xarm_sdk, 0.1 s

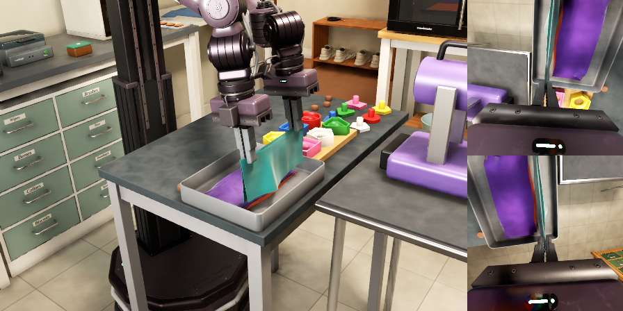R 635 -152 139, 14 4 -99, 96 25 15, 4. L 590 17 140, 14 3 -99, -96 -25 -15, 4. Base. Camera 1307 -673 570, -72 52 -45, 60 80 -5
right.set_servo_cartesian([634.9, -151.6, 138.6, 171.4, -0.2, 104.7])
right.set_gripper_position(27)
left.set_servo_cartesian([590.4, 16.7, 139.6, -171.6, -0.1, -75.5])
left.set_gripper_position(27)
base.move(0.0, 0.0, 0.0)

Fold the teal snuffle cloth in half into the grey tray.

right.set_servo_cartesian([635.3, -151.7, 136.7, 171.1, 0.0, 104.8])
right.set_gripper_position(48)
left.set_servo_cartesian([590.7, 17.0, 137.4, -171.4, -0.1, -75.5])
left.set_gripper_position(48)
